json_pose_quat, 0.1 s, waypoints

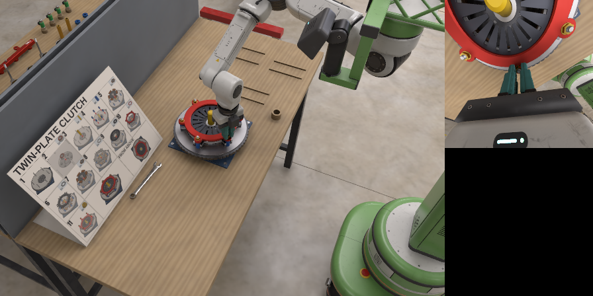R 730 191 108, 0 0 -100, -55 -84 0, 12. Base. Camera 345 1072 1250, 26 -56 -79, -91 -42 0
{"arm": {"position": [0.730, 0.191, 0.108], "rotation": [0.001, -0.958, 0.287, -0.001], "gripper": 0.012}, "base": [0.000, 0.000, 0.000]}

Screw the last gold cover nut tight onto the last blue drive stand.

{"arm": {"position": [0.729, 0.191, 0.108], "rotation": [-0.001, -0.848, 0.531, 0.000], "gripper": 0.023}}
